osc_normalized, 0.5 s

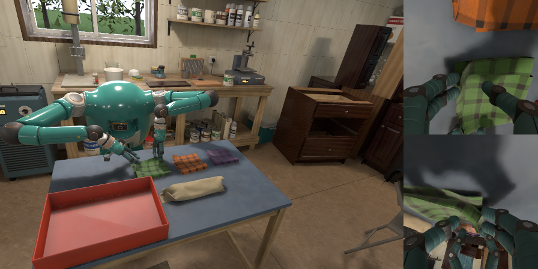R 434 24 36, 13 73 -67, -98 -3 -21, 30, tips 0 -25 146, 12 23 147, -12 23 147. L 429 136 39, 21 -10 -97, 98 2 21, 30, tips 0 24 146, 12 -23 147, -12 -23 147. Base. Camera 1376 -113 689, -79 40 -46, 40 91 11

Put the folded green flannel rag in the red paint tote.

[-0.053, 0.000, 0.237, 0.001, 0.101, -0.002, 0.43, 0.000, -0.008, 0.000, 0.000, 0.007, -0.001, 0.000, 0.006, 0.000, -0.050, -0.003, 0.238, -0.005, 0.091, 0.000, 0.43, 0.000, 0.011, 0.000, 0.000, -0.010, 0.000, 0.000, 0.000, 0.000, 0.000, 0.000, 0.000]
